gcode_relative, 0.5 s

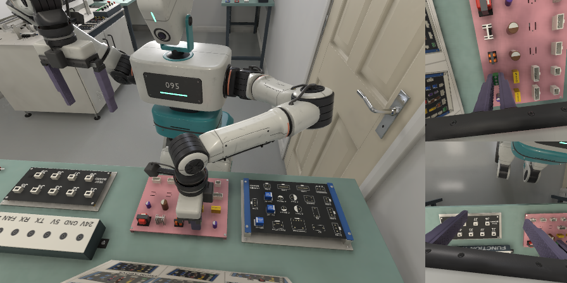R 334 -165 241, 0 0 -100, 0 100 0, 128. L 496 184 31, 0 0 -100, -98 -18 0, 11. Base. Camera 753 302 583, -70 -19 -69, -25 97 -1

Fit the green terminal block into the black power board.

T2 G91 G1 X-9.7 Y17.6 Z35.6 A0.0 B0.0 C0.0 S6.6
